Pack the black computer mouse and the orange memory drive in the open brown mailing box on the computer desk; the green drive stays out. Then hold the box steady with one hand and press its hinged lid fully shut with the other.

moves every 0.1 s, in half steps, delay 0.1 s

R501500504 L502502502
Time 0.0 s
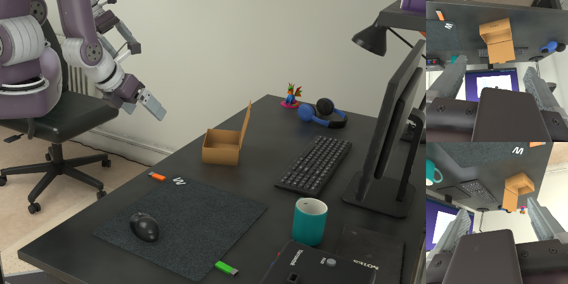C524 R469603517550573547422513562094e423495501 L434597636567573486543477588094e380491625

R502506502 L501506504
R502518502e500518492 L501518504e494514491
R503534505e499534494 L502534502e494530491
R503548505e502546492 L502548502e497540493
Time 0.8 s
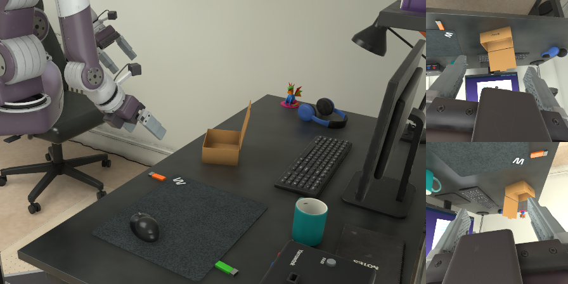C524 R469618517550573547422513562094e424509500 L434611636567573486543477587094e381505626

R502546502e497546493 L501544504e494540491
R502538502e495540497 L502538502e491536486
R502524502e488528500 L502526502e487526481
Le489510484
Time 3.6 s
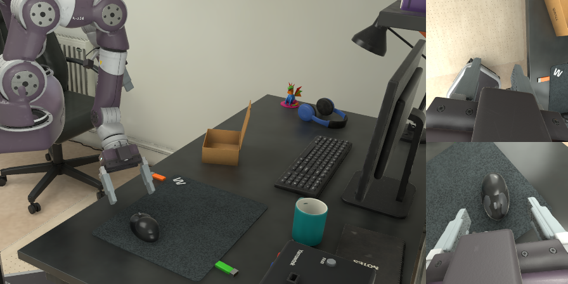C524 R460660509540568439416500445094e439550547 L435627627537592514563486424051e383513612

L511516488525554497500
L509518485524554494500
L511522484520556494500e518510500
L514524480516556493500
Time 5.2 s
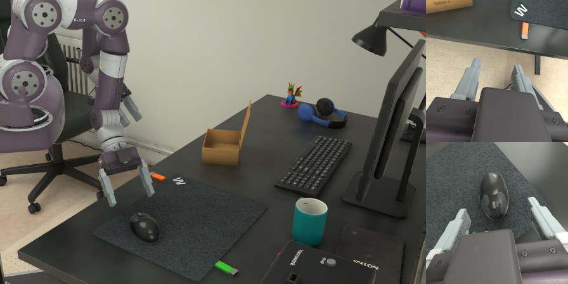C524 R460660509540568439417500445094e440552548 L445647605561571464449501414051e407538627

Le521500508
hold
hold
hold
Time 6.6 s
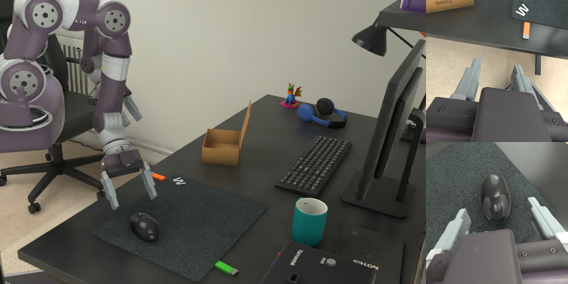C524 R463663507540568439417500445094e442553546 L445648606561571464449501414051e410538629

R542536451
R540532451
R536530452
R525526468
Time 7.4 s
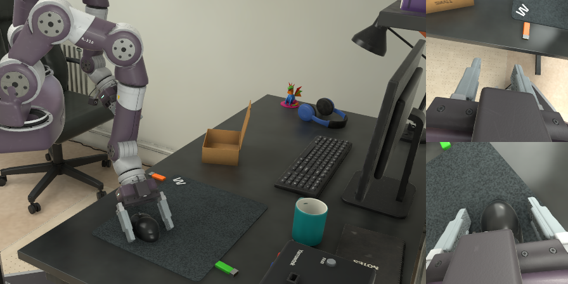C524 R474674491540568439417500445094e453565529 L445648606561571464449501414051e410538629

R500502502500500500460
R502502502500500500460
R502500502500500500471
R502500502
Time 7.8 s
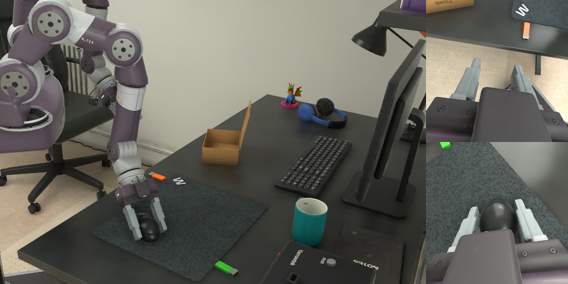C524 R474674491540568439417500445057e453565529 L445648606561571464449501414051e410538629

hold
R502500502500500500492
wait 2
R511466529
R521436557498496502500
R531440582498482502500
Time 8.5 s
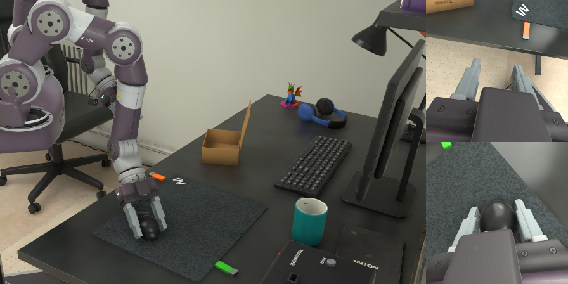C524 R476669495541568439417501444057e451558533 L445648606561571464449501414051e410538629

R540456598500468502500
R545470605502462502500
R546478607502462500500
R544484609500462500500
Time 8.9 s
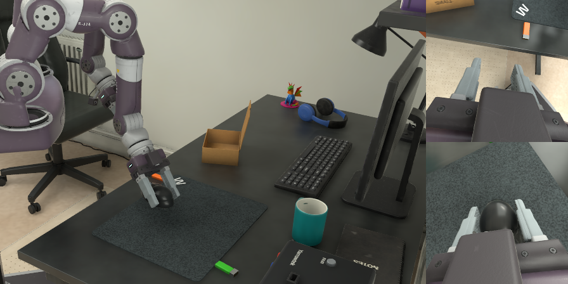C524 R482660513551568448429499430056e446552541 L445648606561571464449501414051e410538629

R543486610500462502500
R543488612502460502500
R543490612502460500500
R543492612502460500500
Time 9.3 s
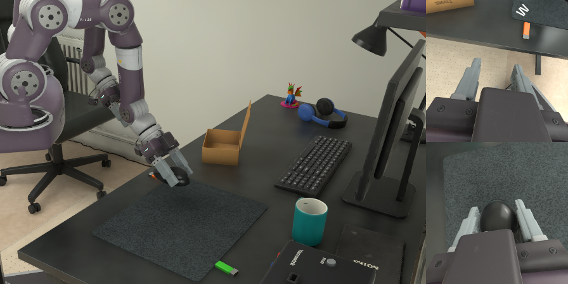C524 R492657539564569466454499411056e442549552 L445648606561571464449501414051e410538629

R543494614502460502500
R543494614502460502500
R541494614502460500500
R541494614502460500500
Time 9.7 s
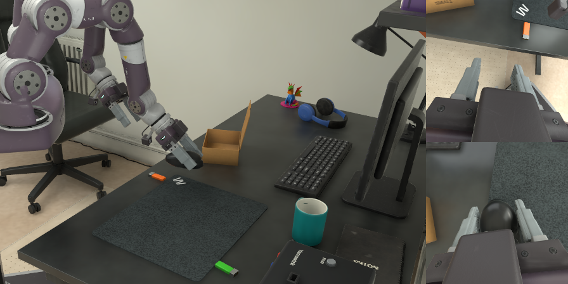C524 R501655562571569486481499402056e442550557 L445648606561571464449501414051e410538629

R540496616502460502500
R538496616502460502500
R538496616502460500500
R538496616502460500500
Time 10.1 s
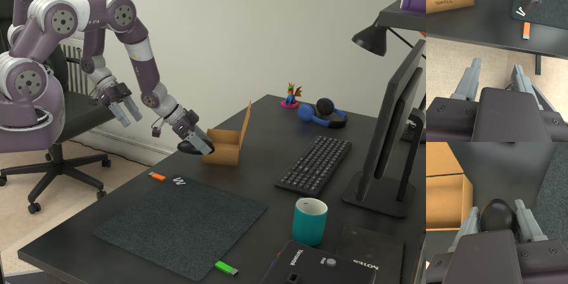C524 R509655586571570506510499400056e443554562 L445648606561571464449501414051e410538628

R538496616502460500500
R536496615502460502500
R535496611502460502500
R529496589502468500500
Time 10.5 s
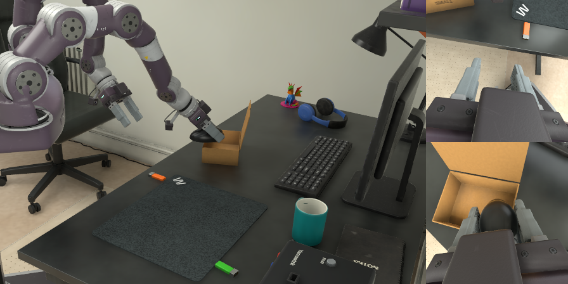C524 R516654610566571526537500407056e447560566 L445648606561571465449501414051e409538628

R522496563500478500500
R511498537500488500500
hold
hold
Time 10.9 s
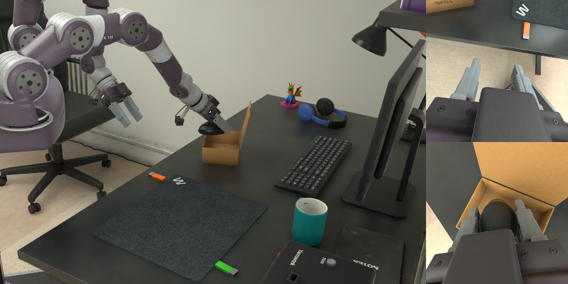C524 R519654620562571535549500413056e449563568 L445648606561571464449501414051e410538628

R503500505
R505502505500498500500
R516508501497486505500
R525516497492472511500
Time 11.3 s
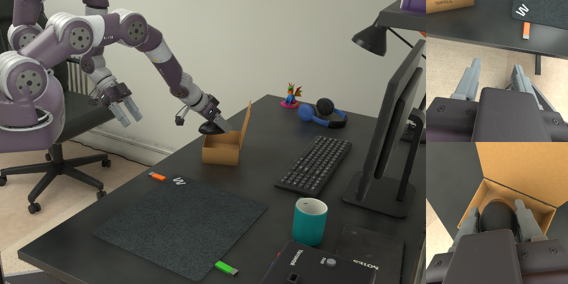C524 R520654620561571536551500414056e450564567 L445648606561571464449501414051e410538628

R523528496491466513500
R516536501491468513500
R507546505494478509500
R505556507497490504500
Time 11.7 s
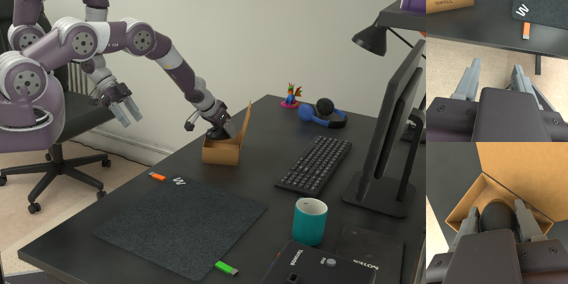C524 R523660619545578543569500428056e456572563 L445648606561571464449501414051e409538629

R505556507
R503552505
R503540505
R503530505500500500510
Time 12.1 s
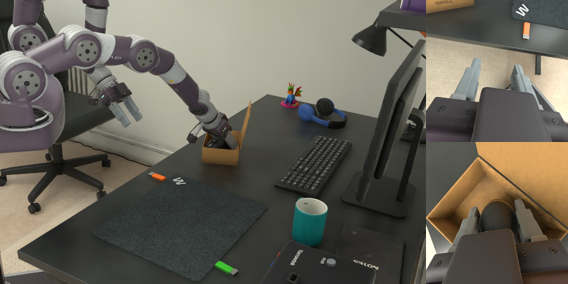C524 R523672619543579544571500429056e456582563 L445648606561571464449501414051e409538629

R503516505500498500507
R503506505
hold
hold
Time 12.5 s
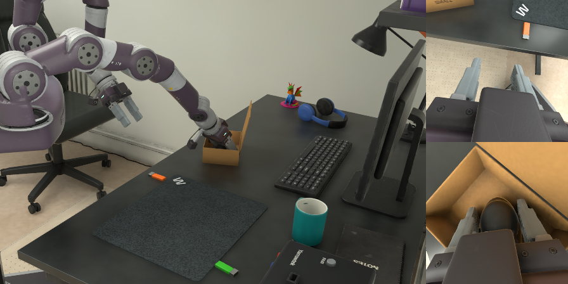C524 R523674619543578545571500430063e456584562 L445648606561571464449501414051e410538629

hold
hold
hold
R505504507
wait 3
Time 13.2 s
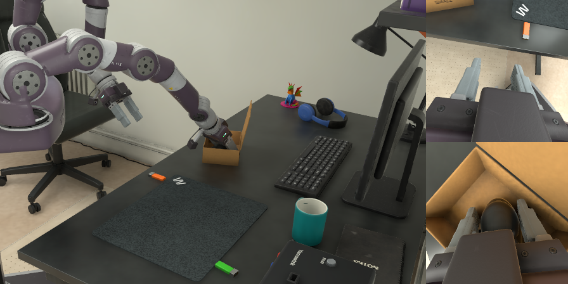C524 R523674619543578545571500430063e456584563 L445648606561571464449501414051e410538629

R503476505 L521518463
R504450503 L543536425
R503426495500500498500 L548544410498500500500
R501414484503498496500e487418475 L546544409
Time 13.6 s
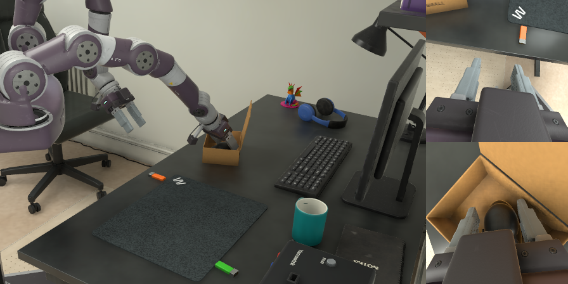C524 R523667619544578545571500430063e455575562 L451653596561571464449501414051e417545616

R498414461505496495500 L546542411
R496422438507496493460 L543540415
R501430423509494494460 L534530433
R512434419509494494460 L523520458
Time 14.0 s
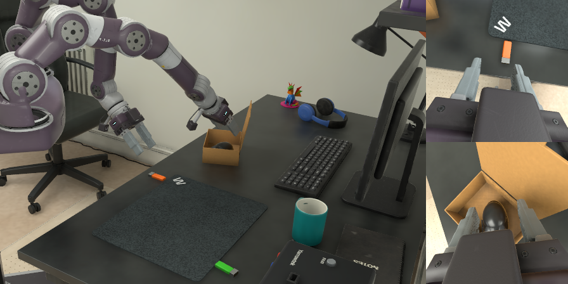C524 R523648609546573550573500432049e448564549 L460662577561571464449501414051e423553599

R529432426509494494467 L512512480
R547432440510494492500
R570438467508494491500
R588448497507494493500
